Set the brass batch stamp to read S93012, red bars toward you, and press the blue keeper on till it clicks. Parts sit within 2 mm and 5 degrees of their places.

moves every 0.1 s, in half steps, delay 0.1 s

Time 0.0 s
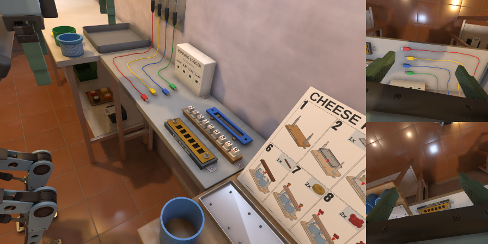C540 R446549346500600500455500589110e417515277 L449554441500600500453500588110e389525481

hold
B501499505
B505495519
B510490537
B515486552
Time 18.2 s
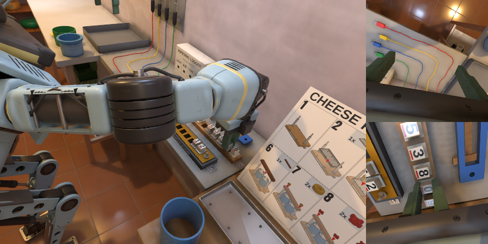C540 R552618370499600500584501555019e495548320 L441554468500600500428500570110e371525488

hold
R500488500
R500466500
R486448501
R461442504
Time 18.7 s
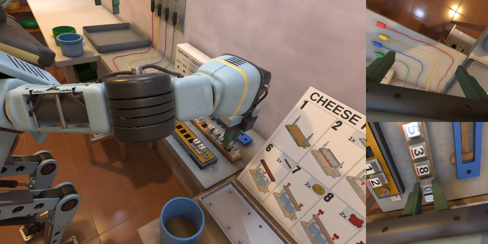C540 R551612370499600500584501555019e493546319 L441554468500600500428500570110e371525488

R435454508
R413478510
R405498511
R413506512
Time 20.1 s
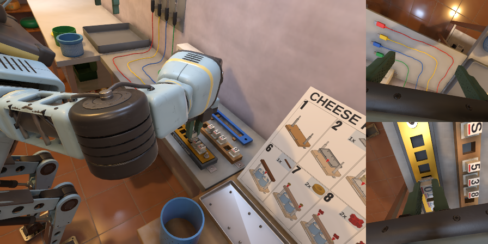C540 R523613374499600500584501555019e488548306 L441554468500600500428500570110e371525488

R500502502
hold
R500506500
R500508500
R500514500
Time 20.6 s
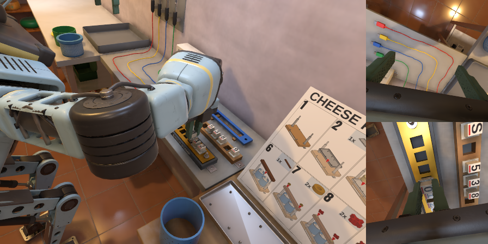C540 R523614374499600500584501555019e488548306 L441554468500600500428500570110e371525488

R500518500
R500516500
R500510500
R500504500
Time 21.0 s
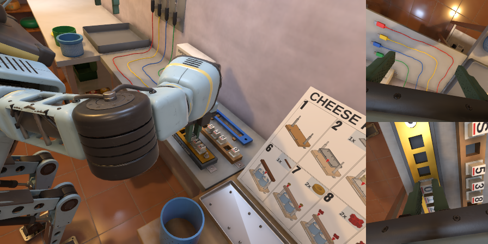C540 R523616374499600500584501555019e489549306 L441554468500600500428500570110e371525488

hold
hold
R500502500500500500513
hold
hold
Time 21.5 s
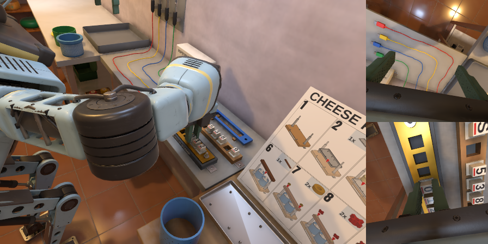C540 R523617374499600500584501555027e489549306 L441554468500600500428500570110e371525488

hold
R502486500e500502500
R506462503e498492502
R527456511e504478522
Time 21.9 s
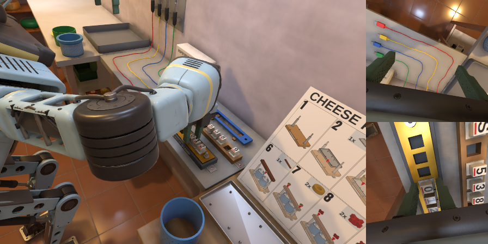C540 R524615374499600500584501555032e489548306 L441554468500600500428500570110e371525488

R562468526e515466556
R581492534
R583508534
R562522524
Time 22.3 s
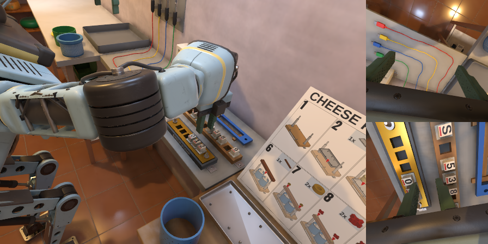C540 R537610379499600500584501555032e493543320 L441554468500600500428500570110e371525488

R533536513
R512536503
R504526500
R500514500
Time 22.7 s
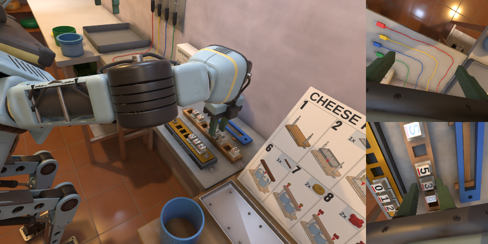C540 R543616382499600500584501555032e495544325 L441554468500600500428500570110e371525488

R500508500
hold
hold
hold
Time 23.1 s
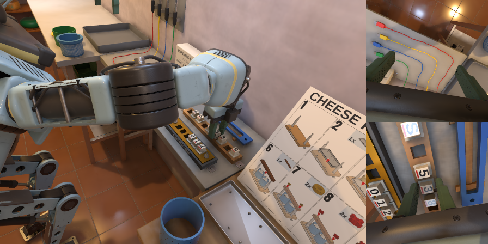C540 R544618382499600500584501555032e495545325 L441554468500600500428500570110e371525488

hold
R500500500500500500468
hold
hold
hold
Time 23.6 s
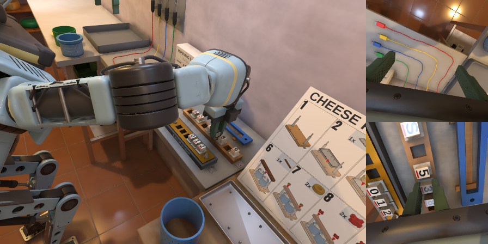C540 R544618382499600500584501555019e495545325 L441554468500600500428500570110e371525488

R500488500
R498470498
R490452499
R472440495
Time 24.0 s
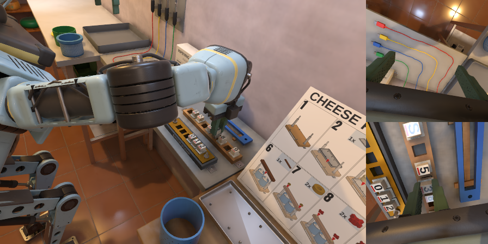C540 R543612382499600500584501555019e494543324 L441554468500600500428500570110e371525488

R448450493
R425474489
R417496488
R425508489
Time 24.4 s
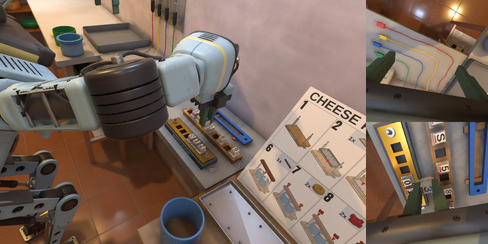C540 R531605380500600500584500555019e490541317 L441554468500600500428500570110e371525488

R442518493
R468530495
R488532499
R496524500
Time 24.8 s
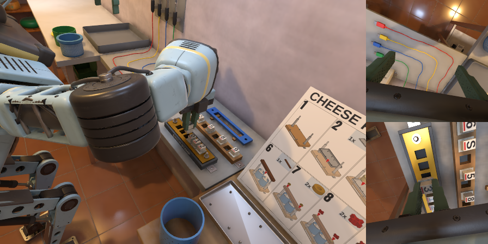C540 R520611379499600500584500555019e489544309 L441554468500600500428500570110e371525488

R498514500
R500506500
hold
hold
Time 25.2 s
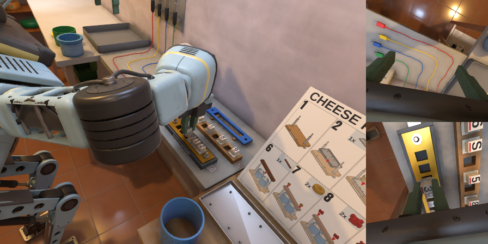C540 R520613379499600500584501555019e489545309 L441554468500600500428500570110e371525488

hold
R500500500
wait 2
R500502500
hold
R500506500
R500510500
R500514500
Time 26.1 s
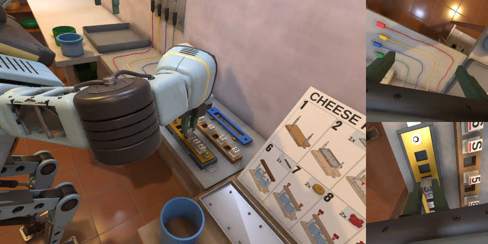C540 R520614379499600500584501555019e489545310 L441554468500600500428500570110e371525488

R500516500
R500514500
R500510500
hold
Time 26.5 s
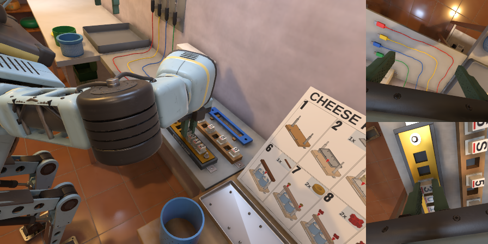C540 R520617379499600500584501555019e489546310 L441554468500600500428500570110e371525488

R500502500
hold
hold
R500502500500500500513
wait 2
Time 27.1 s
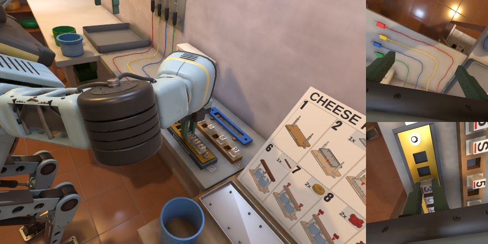C540 R520617379499600500584501555027e490546310 L441554468500600500428500570110e371525488

hold
R502488500
R502466500
R519456492
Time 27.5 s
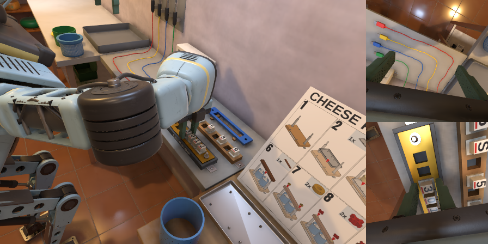C540 R520616379499600500584501555032e489546310 L441554468500600500428500570110e371525488

R550466479e500500500
R577482469e505506507
R586496464e509506513
R588500462e512506519
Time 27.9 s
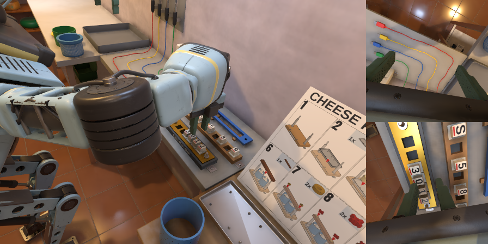C540 R530609375499600500584501555032e489545310 L441554468500600500428500570110e371525488

R588500462
R582506465
R573514471
R552524481
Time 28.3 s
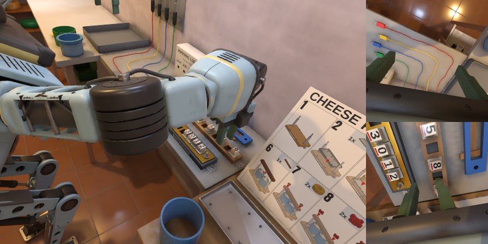C540 R550610366499600500584501555032e493547317 L441554468500600500428500570110e371525488

R525534490
R508534497
R502526498
R500514500
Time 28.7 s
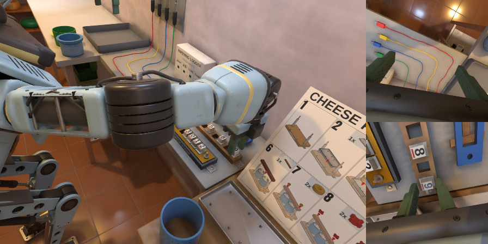C540 R556617363499600500584501555032e494549319 L441554468500600500428500570110e371525488

R498506500
hold
R500500500
hold
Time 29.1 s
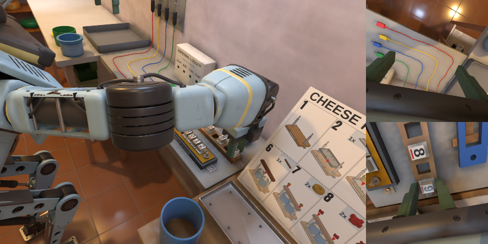C540 R555618363499600500584501555032e494549319 L441554468500600500428500570110e371525488

hold
R500500502500500500468
hold
R500500500
hold
R500496500
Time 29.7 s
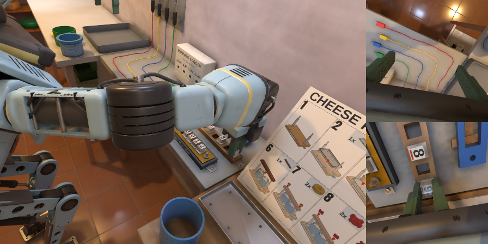C540 R555618364499600500584501555019e494549319 L441554468500600500428500570110e371525488

R500476500
R496452502
R473442514
R445446527
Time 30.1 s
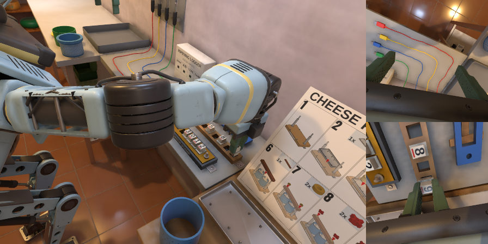C540 R555613364499600500584501555019e494548318 L441554468500600500428500570110e371525488

R422468539
R409490546
R403500547
R403502549
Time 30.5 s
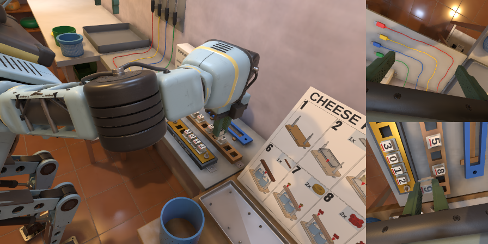C540 R540605372500600500584500555019e490544313 L441554468500600500428500570110e371525488

R409504546
R422510541
R447524527
R470534515
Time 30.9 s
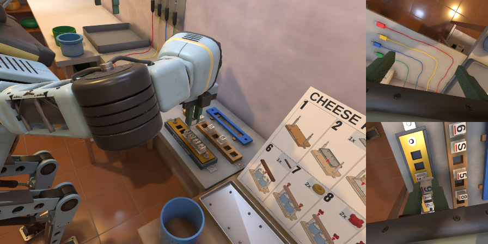C540 R519607383500600500584500555019e489541313 L441554468500600500428500570110e371525488

R489530505
R498520502
R500510500
R500504500
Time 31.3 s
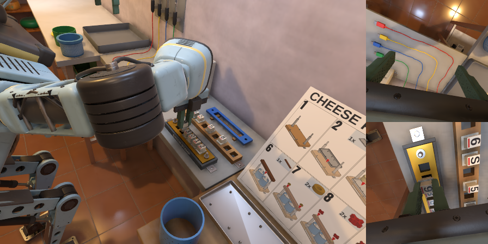C540 R517612384499600500584501555019e489542313 L441554468500600500428500570110e371525488

hold
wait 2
R502500500
R502502502
R500506502
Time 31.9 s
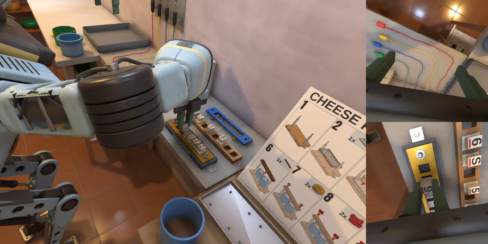C540 R517613384499600500584500555019e489542313 L441554468500600500428500570110e371525488

R500508500
R500514500
R500518500
R500516500
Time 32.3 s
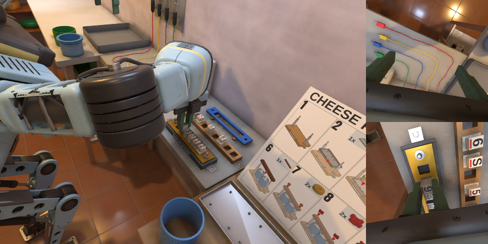C540 R517615384499600500584500555019e490542314 L441554468500600500428500570110e371525488

R500510500
hold
hold
R500502500500502500513
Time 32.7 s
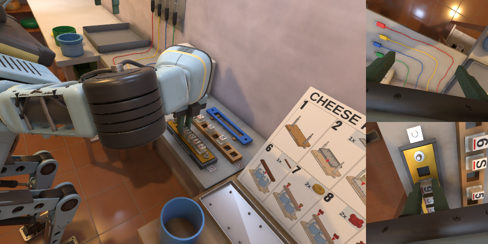C540 R517617384499600500584500555019e490543314 L441554468500600500428500570110e371525488

hold
hold
hold
R500496500
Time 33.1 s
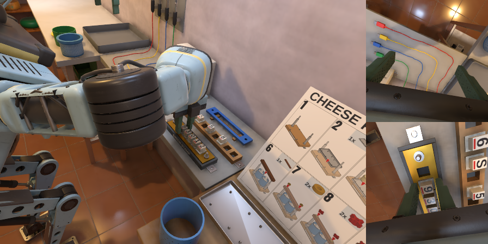C540 R517617384499600500584500554032e490543314 L441554468500600500428500570110e371525488

R502474502
R509454509
R531460535
R555480561
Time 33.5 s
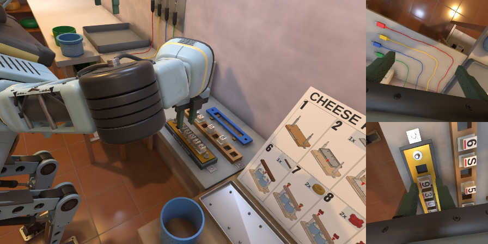C540 R519611386500600500584500554032e490541315 L441554468500600500428500570110e371525488

R562500570
R554514563
R535530537
R515540515
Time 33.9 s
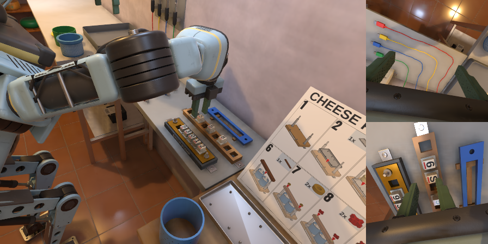C540 R531612399499600500584501554032e493538333 L441554468500600500428500570110e371525488

R504534502
R502520500
R500510500
hold
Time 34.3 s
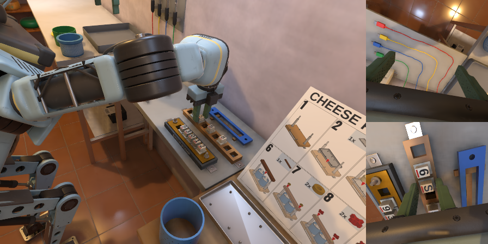C540 R532618400500600500584500554032e495540336 L441554468500600500428500570110e371525488

hold
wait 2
R500500500500498500468
hold
hold
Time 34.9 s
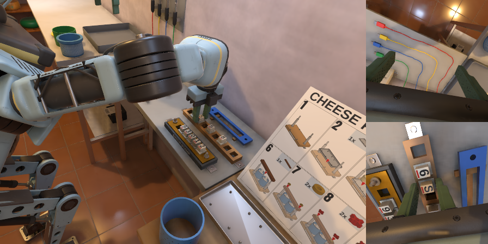C540 R532618400500600500584500555021e495540336 L441554468500600500428500570110e371525488

hold
R500486500
R500462500
R485444491e490484477
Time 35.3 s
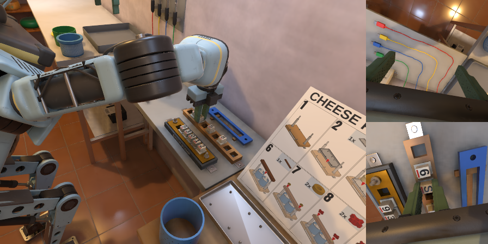C540 R532617400499600500584500555019e495540336 L441554468500600500428500570110e371525488

R458442474e484484452
R436460458
R424484451
R433510460498500502500
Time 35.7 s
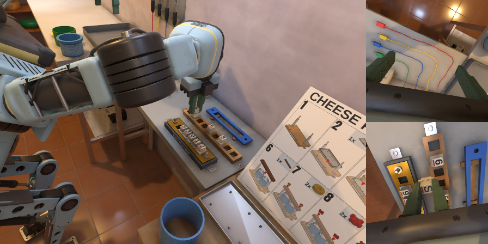C540 R524606395500600500584500555019e491537326 L441554468500600500428500570110e371525488

R458532474
R481536488
R494524495
R498514500
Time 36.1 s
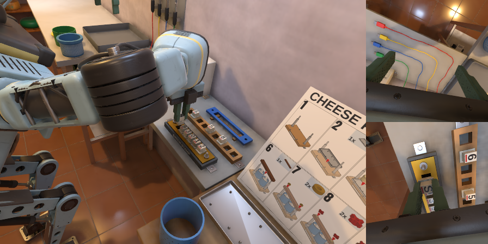C540 R514611389499600499584501555019e490539318 L441554468500600500428500570110e371525488

R500508500
hold
hold
hold
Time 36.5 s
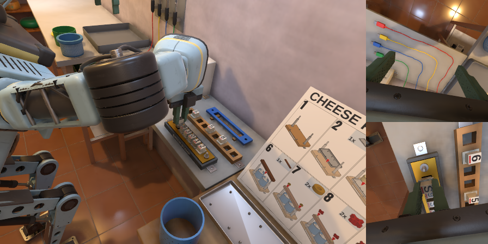C540 R514613389499600499584501555019e490539318 L441554468500600500428500570110e371525488

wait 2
R500502500
R500506500
R500510500
R500514502
R500516502
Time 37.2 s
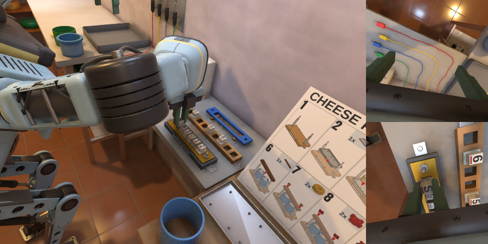C540 R514614389499600499584501555019e490540318 L441554468500600500428500570110e371525488

R500514500
R500510500
hold
hold
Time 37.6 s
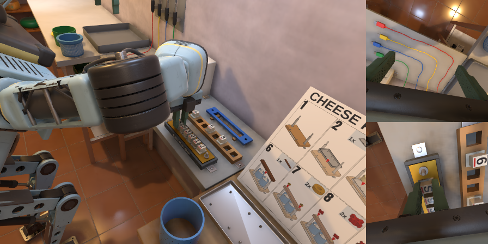C540 R514617389499600499584501555019e491540319 L441554468500600500428500570110e371525488

R500502500500500500539
hold
hold
hold
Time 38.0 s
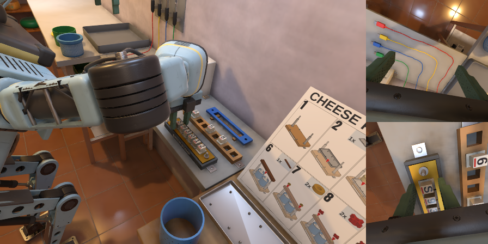C540 R514617389499600499584501555047e491541319 L441554468500600500428500570110e371525488

hold
hold
R502494500
R504472500
R512452503
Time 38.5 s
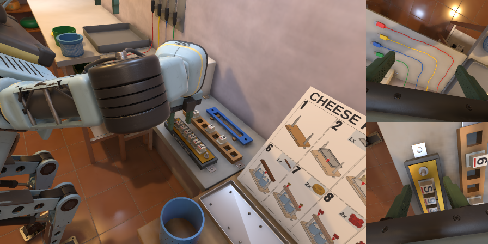C540 R514616389499600499584501555058e491540318 L441554468500600500428500570110e371525488

R545458514
R582476526
R601494534
R605500534
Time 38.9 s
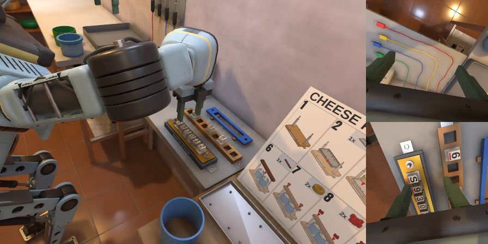C540 R523609392499600499584501555058e491538324 L441553468500600500428500570110e371525488

R605502532
R601504532
R586516528502500498500
R566530522
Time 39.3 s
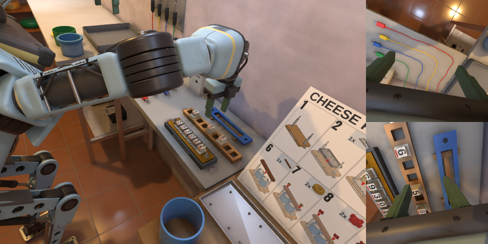C540 R546609399499600499584502555058e496541342 L441554468500600500428500570110e371525488

R539536512
R516534503
R504522500
hold
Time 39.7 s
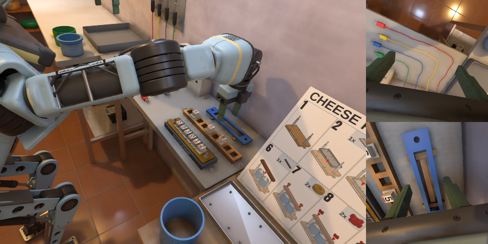C540 R555616402499600500584501555058e498548351 L441554468500600500428500570110e371525488

hold
hold
R500514500
R500526500
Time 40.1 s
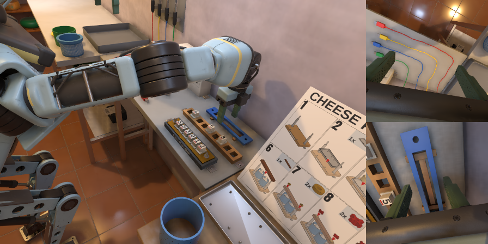C540 R555618402499600500584500555058e498549351 L441554468500600500428500570110e371525488

R500526498
R500518500
R500510500
hold
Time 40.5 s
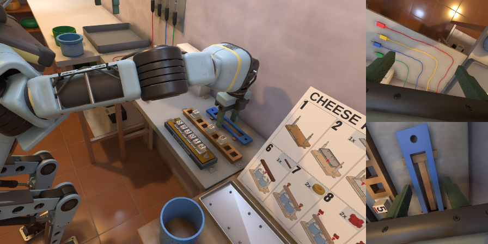C540 R555622402499600500584501555058e499550351 L441554468500600500428500570110e371525488

hold
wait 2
R500500500500500500460
R500500500500500500460
R500500500500500500460
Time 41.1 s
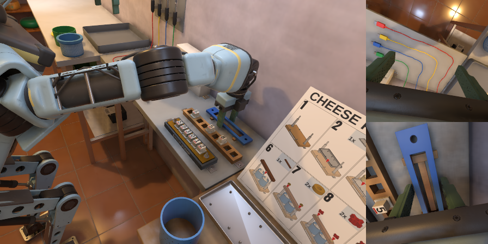C540 R555622401499600500584501555042e499550351 L441554468500600500428500570110e371525488

R500500500500500500490
R500488500500500500490
R500466500500500500490
R490444495
